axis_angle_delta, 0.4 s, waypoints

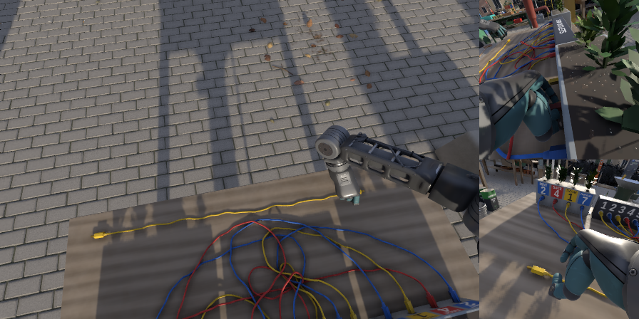R 360 -410 48, 0 -39 -92, -100 3 -1, 14, tips 17 27 107, 17 68 108, 7 43 74, -10 40 66. L 11 194 26, -36 -7 -93, -20 98 1, 0, tips 12 -38 103, 18 -60 108, 7 -45 63, -10 -43 56. Base. Camera 220 -12 793, 39 -8 -92, -19 -98 0

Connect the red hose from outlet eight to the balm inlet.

right position: 0.1 0.0 0.0; thumb: 0.0 0.0 0.0; index: 0.0 0.0 0.0; ring: 0.0 0.0 0.0
left position: -2.0 0.6 -0.4; rotation: 0.40 0.76 0.52 1.6; thumb: 0.8 -2.0 -1.2; index: 0.6 2.6 -1.9; middle: 0.0 0.0 0.0; ring: 0.0 -0.1 -0.1
base: 0.0 0.0 0.0
